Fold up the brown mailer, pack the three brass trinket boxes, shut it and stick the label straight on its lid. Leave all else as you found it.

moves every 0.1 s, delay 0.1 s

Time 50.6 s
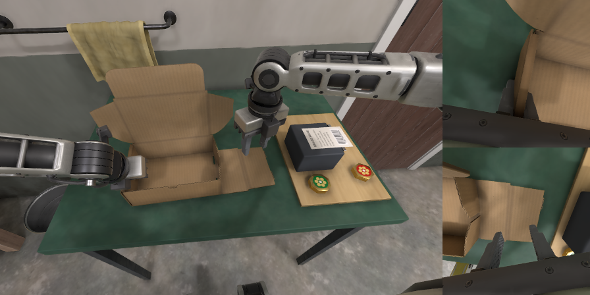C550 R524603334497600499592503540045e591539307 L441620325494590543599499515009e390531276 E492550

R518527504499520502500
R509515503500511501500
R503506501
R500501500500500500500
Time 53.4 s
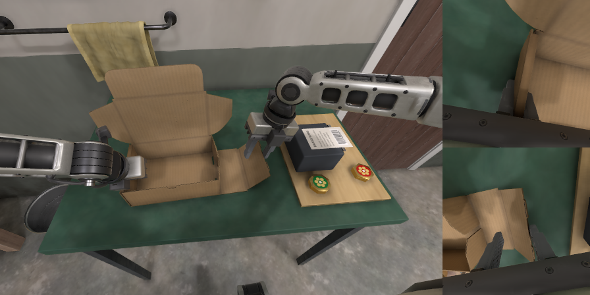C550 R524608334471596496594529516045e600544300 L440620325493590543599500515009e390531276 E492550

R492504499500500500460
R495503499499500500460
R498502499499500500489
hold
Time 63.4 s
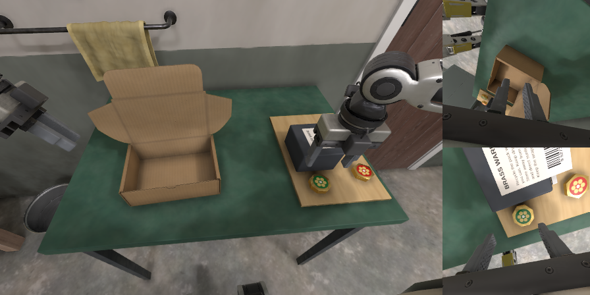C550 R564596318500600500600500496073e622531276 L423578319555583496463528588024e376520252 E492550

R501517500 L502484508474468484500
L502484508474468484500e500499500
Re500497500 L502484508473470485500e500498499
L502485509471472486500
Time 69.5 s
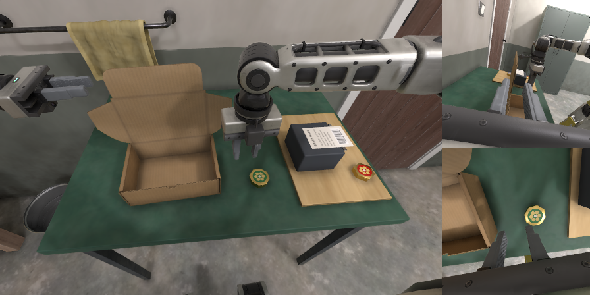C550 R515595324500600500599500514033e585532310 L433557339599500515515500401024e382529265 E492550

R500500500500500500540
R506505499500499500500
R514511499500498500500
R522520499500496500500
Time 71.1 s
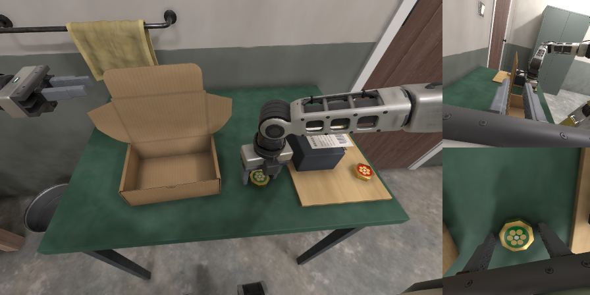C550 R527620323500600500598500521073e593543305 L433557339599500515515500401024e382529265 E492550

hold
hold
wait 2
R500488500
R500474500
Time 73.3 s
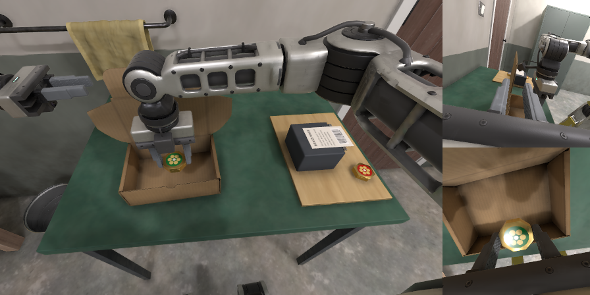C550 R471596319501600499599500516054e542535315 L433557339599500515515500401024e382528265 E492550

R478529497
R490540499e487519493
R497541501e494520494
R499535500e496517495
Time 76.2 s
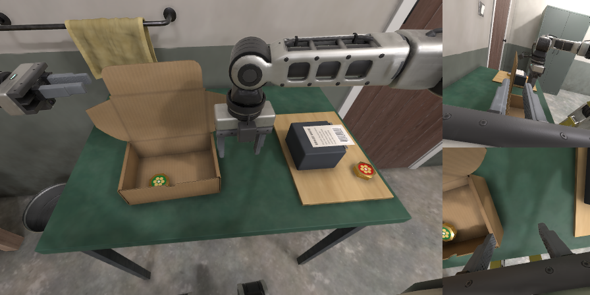C550 R514593324499600501599501512073e585531310 L433556339599500515515500401024e382528264 E492550

R554501503503502500500
R554501502503501500500
R554500502504501500500
R554500501504502500500
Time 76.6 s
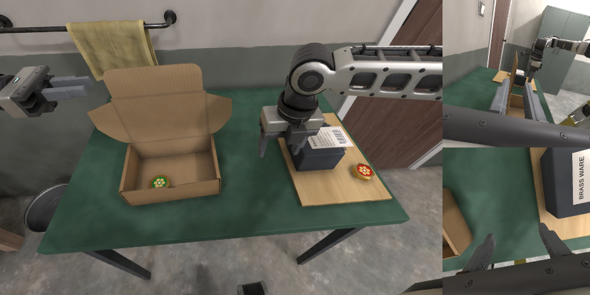C550 R538595326499600505600500510073e605531297 L433557339599500515515500401024e382529265 E492550

R554500502504502500500
R554500502504501500500
R554500502504501499500
R554500501504502500500
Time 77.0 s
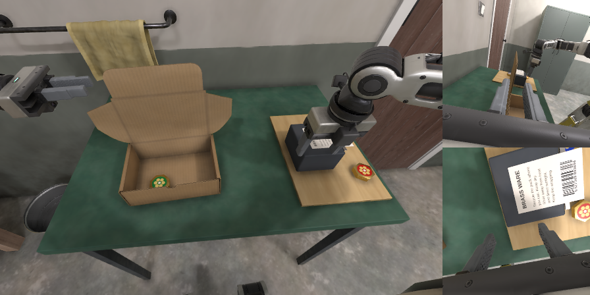C550 R561595327499599511600501507073e620531279 L433557339599500515515500401024e382529265 E492550

R554500501504502500500
R555500502504501500500
R553500502504501500500
R544500501503501500500
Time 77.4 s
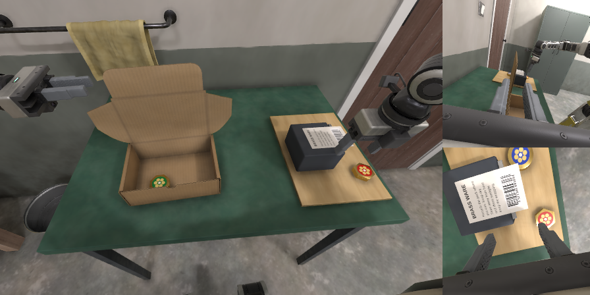C550 R585595327499599517600500506073e628530260 L433557339599500515515500401024e382529265 E492550

R532500501502501499500
R517500501
hold
hold
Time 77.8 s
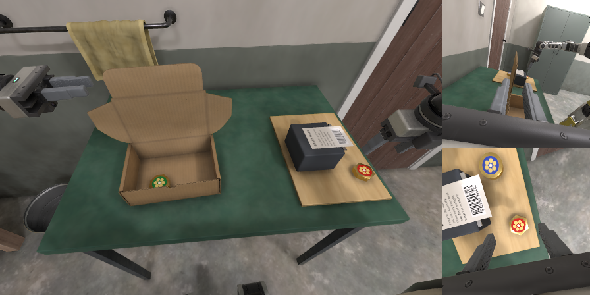C550 R599595328499598520600500504073e629530252 L433557339599500515515500401024e382529265 E492550

R500500500
R500501500
R500510500497500500500
R500520499493500500500
R499531498488500500500
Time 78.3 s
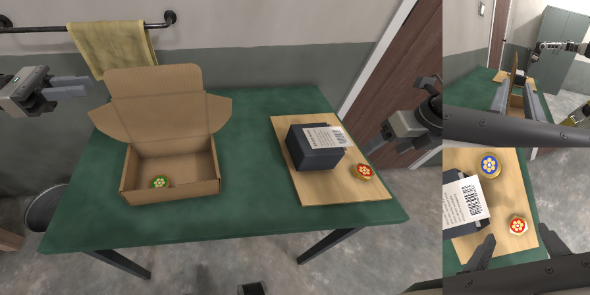C550 R599596328500598519600500504073e629530253 L433557339599500515515500401024e382529265 E492550

R499537497486500500500
R500536497490500499500
R500530498495500499500
R500522499498500500500e498501512
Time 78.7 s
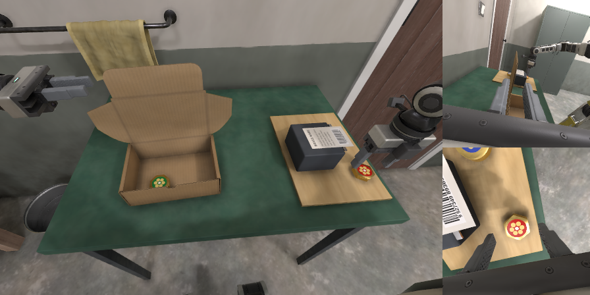C550 R599611327500600502600500504073e627532263 L433557339599500515515500401024e382529265 E492550

R500515500
R500507501
hold
hold
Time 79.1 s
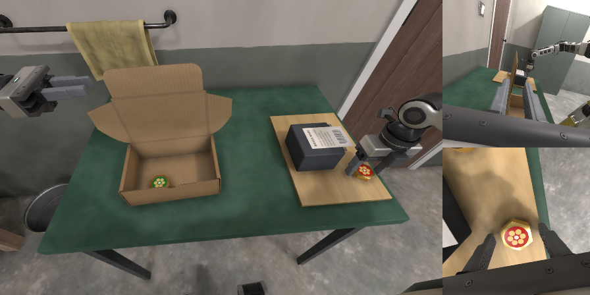C550 R599618326500600500600500504073e626533267 L433557339599500515515500401024e382529265 E492550

R500499500500500500460
hold
hold
hold
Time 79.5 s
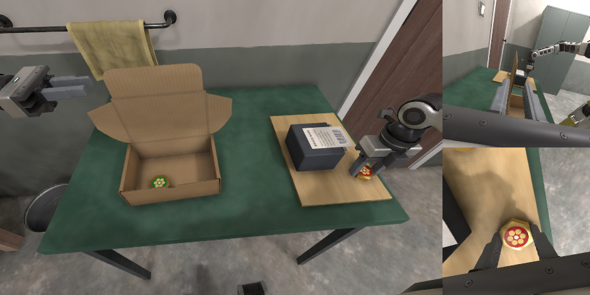C550 R599618326500600500600500504046e626533266 L433557339599500515515500401024e382529265 E492550

hold
hold
R500488500
R500474500
R499461500
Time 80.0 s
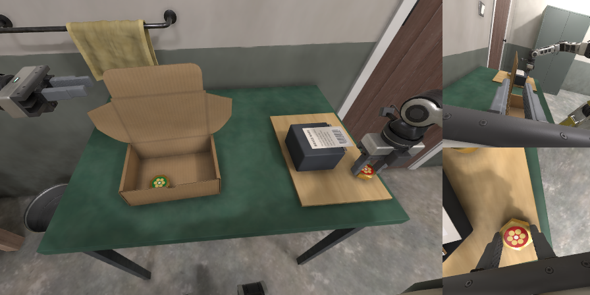C550 R599614326500600500600500504046e626533266 L433557339599500515515500401024e382529265 E492550

R497455500
R488460501
R476471501500499500500
R462485502500497500500
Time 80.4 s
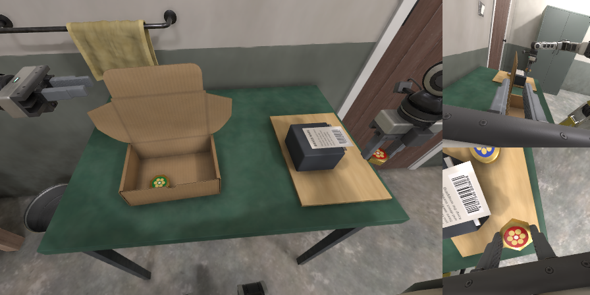C550 R596597327500600500600500504046e627531262 L433557339599500515515500401024e382529265 E492550

R452495502500497500500
R448499502499497500500
R447500502500497500500
R447500502500497500500e482499535
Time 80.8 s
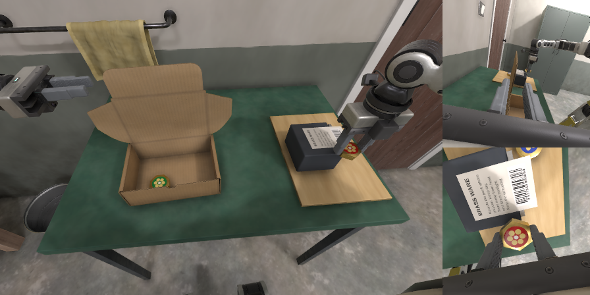C550 R575595327500600500600500509046e624531272 L433557339599500515515500401024e382529265 E492550

R447500502500497501500e479497536
R448500503500497501500
R448500502500497500500
R447499502500498500500
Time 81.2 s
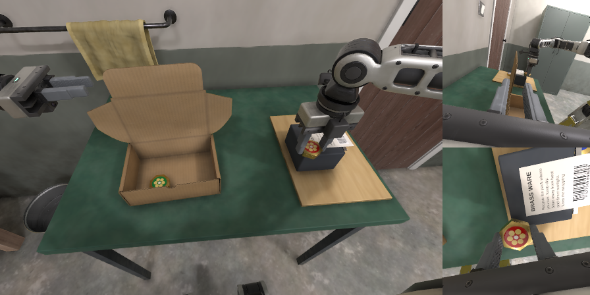C550 R552595328500600500599500513046e614530288 L433557339599500515515500401024e382529265 E492550

R447500502
R448500502500499501500e462499531
R448501501
R448501501
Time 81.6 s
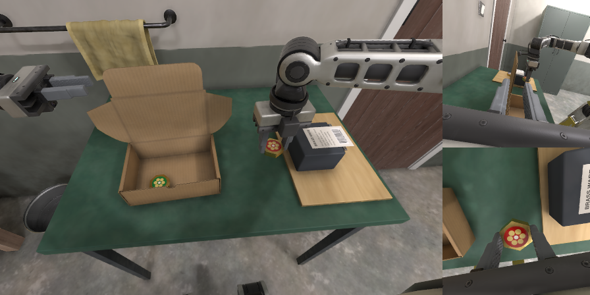C550 R530595329500600500599500515046e599531303 L433557339599500515515500401024e382528265 E492550

R448501502
R447501502
R447501501
R448501501e450501512
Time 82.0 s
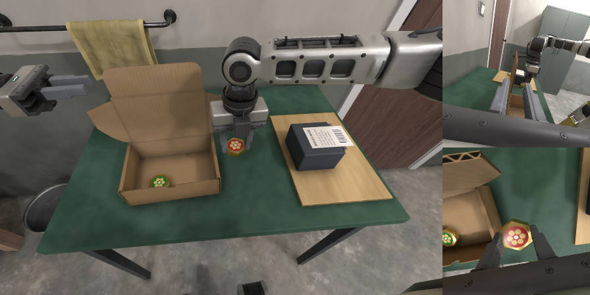C550 R506595329500600500599500515046e579532313 L433557339599500515515500401024e382528265 E492550

R448500502e451499508
R448500502e450502504
R449502501e451504500
R454508501e455506497
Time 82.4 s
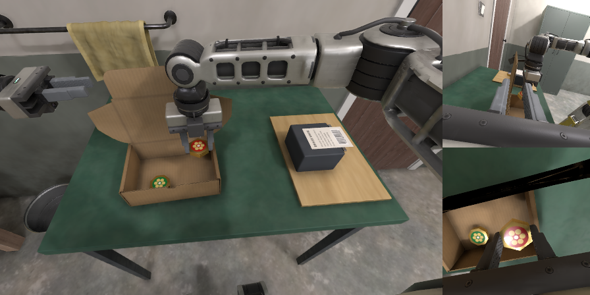C550 R484597330500600499599500515046e557534316 L433558339599500515515500401024e382529265 E492550

R462516501e460509495
R476528502
R488538502
R497542500
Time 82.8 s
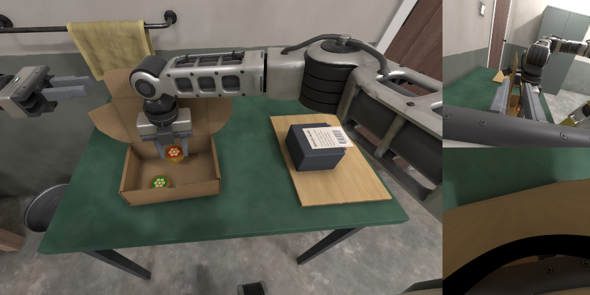C550 R470605331500600500599500515046e540538314 L433558339599500515515500401024e382529265 E492550

R500537500
R500526500
R500515500500499500511
R501506500
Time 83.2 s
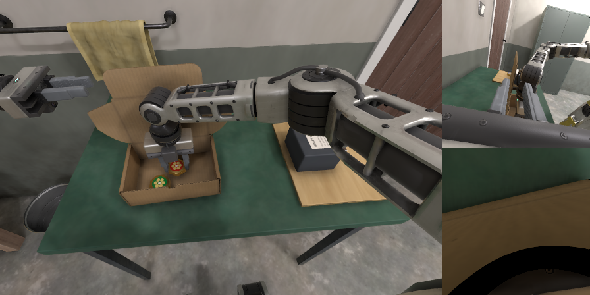C550 R469619330500600500599500515046e537546312 L433558339599500515515500401024e382529265 E492550

hold
hold
hold
hold
R500488500
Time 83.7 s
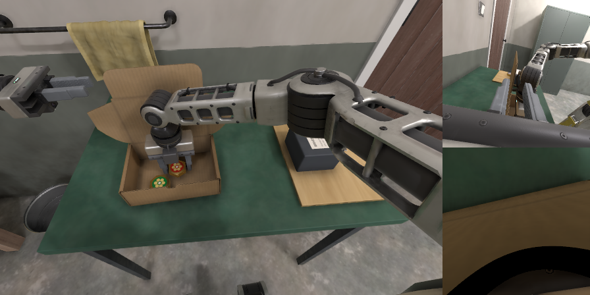C550 R469620330500600500599500516057e537547312 L433558339599500515515500401024e382529265 E492550

R500474500e503483505
R500460501
R501453500500501500516
R508456499
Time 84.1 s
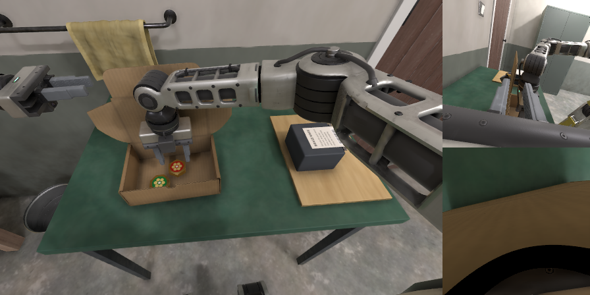C550 R469607331500600500599500516057e538541313 L433557339599500515515500401024e382529265 E492550

R517465500500503500500
R530479500500505500500
R543491500500507500500e544492504
R550499499499508500500e550495501
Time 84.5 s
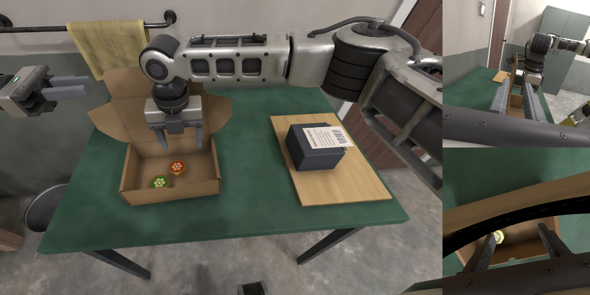C550 R479594330500600501599500510073e547534316 L433557339599500515515500401024e382529265 E492550

R552501499499508500500e549496498
R553502499500509499500
R553500501500509499500
R552500504499508500500
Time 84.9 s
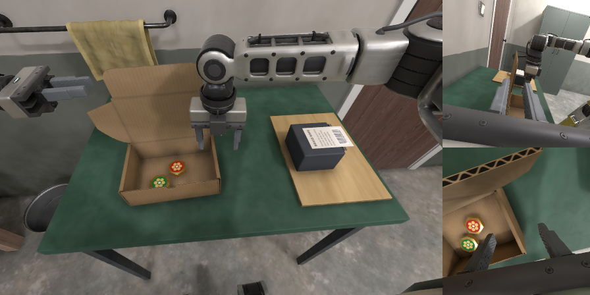C550 R502594330500600501600500497073e569532315 L433557339599500515515500401024e382529265 E492550

R551501506499508500500
R550501510500508499500
R549500513500508499500e536495482
R549499517500508500500
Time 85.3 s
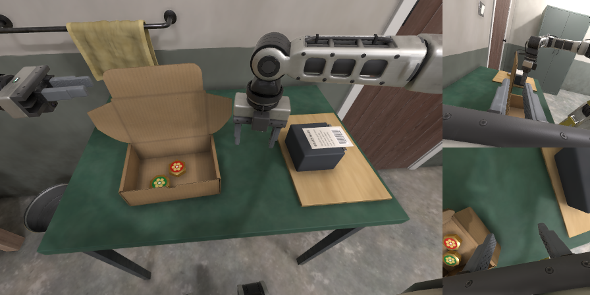C550 R524595334500600500599500485073e589532308 L433557339599500515515500401024e382529265 E492550

R548499520500509500500
R548499522500509500500
R547499523500508499500
R547499523500508499500
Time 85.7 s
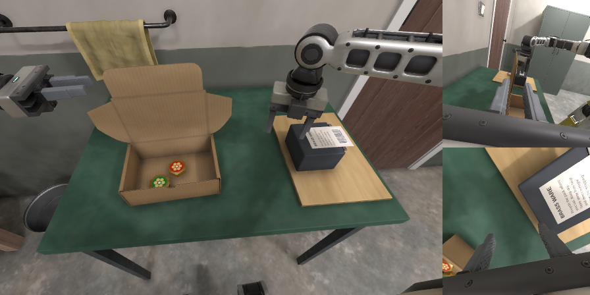C550 R545594343499600500596501473073e602531300 L433557339599500515515500401024e382528265 E492550

R548499523500508500500
R548499522500508500500e511497490
R548499522500508499500e508496492
R547498523500508499500e505497495
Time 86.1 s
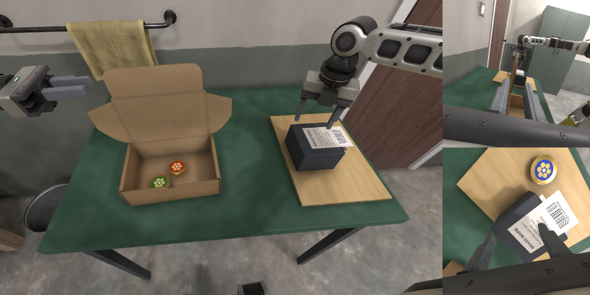C550 R565594352500600500592500461073e608531295 L433557339599500515515500401024e382529265 E492550

R547499523500508500500
R544502522500508500500
R539507519500507500500
R524515511
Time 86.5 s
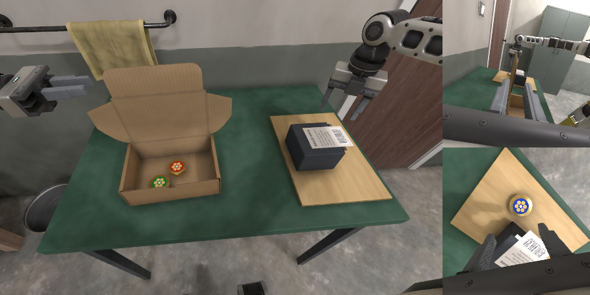C550 R585594362499600499587500450073e609531294 L433557339599500515515500401024e382528265 E492550

R509521504501501499500
R501515501
hold
hold
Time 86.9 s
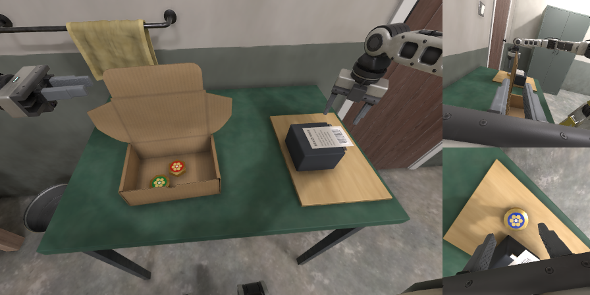C550 R590600364500600500586500449073e608534295 L433557339599500515515500401024e382528265 E492550

R500500500
R500502500
R500512500
R500523501
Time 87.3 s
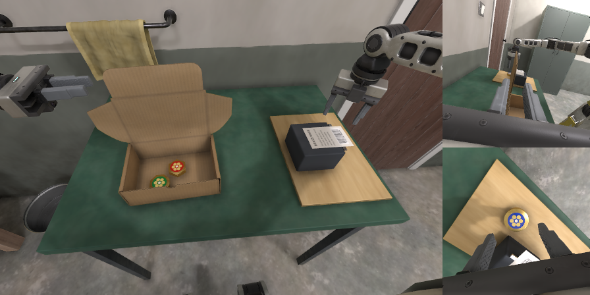C550 R590601364500600500586500449073e608534295 L433557339599500515515500401024e382528265 E492550

R501532501
R500534500
R500528500
R500519500e496505502
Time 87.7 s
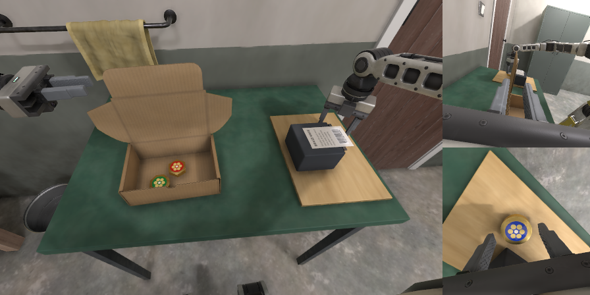C550 R590614364500600500586500449073e606539296 L433557339599500515515500401024e382528265 E492550

R500509500
hold
hold
R500500500500500500460
hold
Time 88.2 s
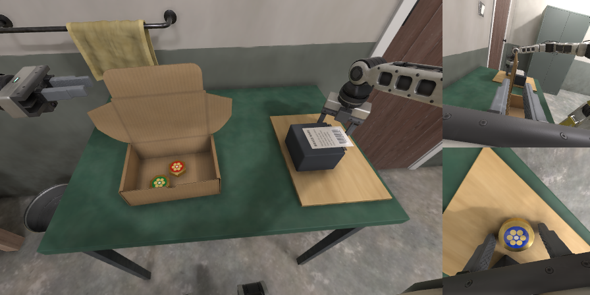C550 R590618364500600500586500449073e604540297 L433557339599500515515500401024e382529265 E492550

hold
hold
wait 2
R500488502
R499474505
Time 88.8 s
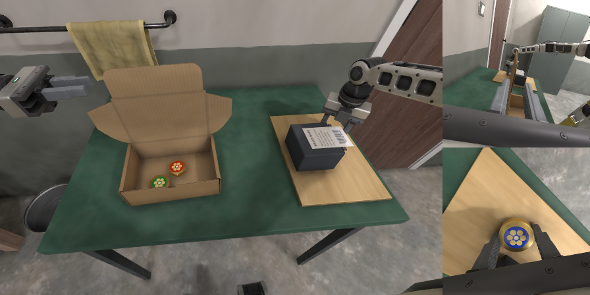C550 R590618364500600500586500449054e604540297 L433557339599500515515500401024e382529265 E492550

R498461508
R496455508
R489460503500496500500
R479470496500491500500e501487501
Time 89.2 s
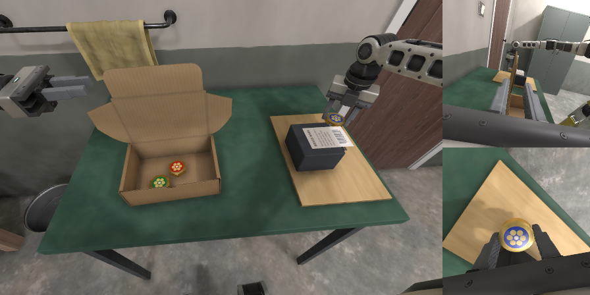C550 R589603367500600500586500449054e605535297 L433557339599500515515500401024e382529265 E492550

R467484488499487500500e501489500
R457494482499484500500
R453499479500481500500
R452499479500481501500
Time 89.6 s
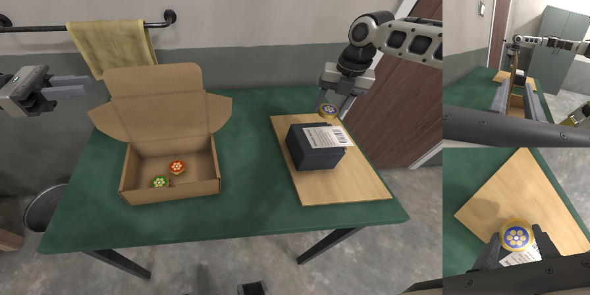C550 R576595362500600500594500465054e605531297 L433557339599500515515500401024e382528265 E492550

R452500479500481501500
R452500479500481500500
R453500478500483500500e487497511
R453500478499485500500
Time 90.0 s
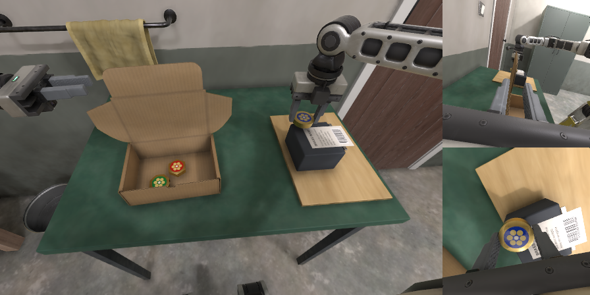C550 R555594353500600501600500494054e603531300 L433557339599500515515500401024e382528265 E492550

R452500479499488500500
R452500479500491500500
R452500479500494501500
R452501479500496501500
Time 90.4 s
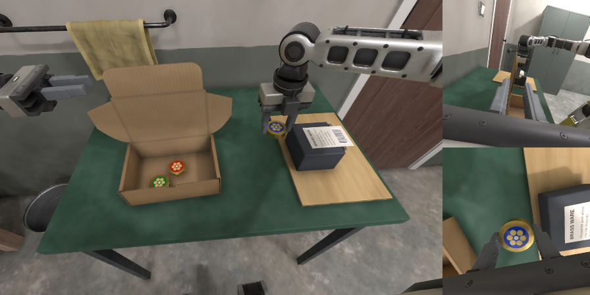C550 R534595344501600500599499512054e594531305 L433557339599500515515500401024e382528265 E492550

R453502479e469501515
R453502479e467500514
R452501479e464501513
R452501479e463503511
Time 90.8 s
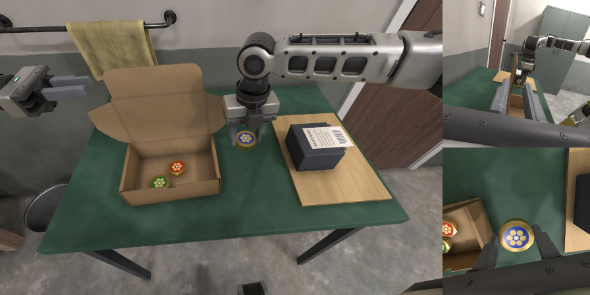C550 R514596335500600500599500516054e581532312 L433557339599500515515500401024e382529265 E492550

R453501479e461503509
R454502479e459502507
R458507481e462505504
R466515485e466508502
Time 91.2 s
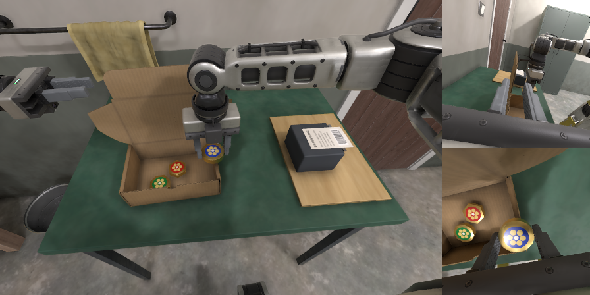C550 R493597325500600500599500516054e564534316 L433558339599500515515500401024e382529265 E492550

R478529491
R490539496
R497540499
R499536499
